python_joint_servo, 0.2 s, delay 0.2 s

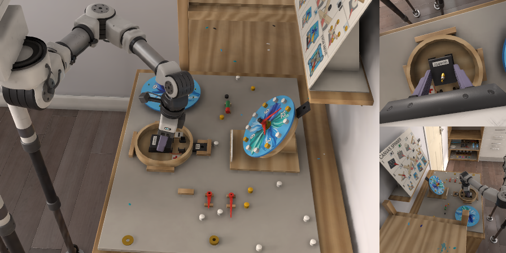R joints -75 87 98 127 86 95 131, 555 76 42, -26 1 -97, 7 100 0, 53. Torso joints 633. Base. Camera 658 -942 1089, -1 72 -70, 100 1 -1
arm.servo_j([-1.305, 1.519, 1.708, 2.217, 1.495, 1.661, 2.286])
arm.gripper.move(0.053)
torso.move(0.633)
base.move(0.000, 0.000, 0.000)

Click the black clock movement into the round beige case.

arm.servo_j([-1.306, 1.526, 1.700, 2.223, 1.487, 1.665, 2.281])
arm.gripper.move(0.043)
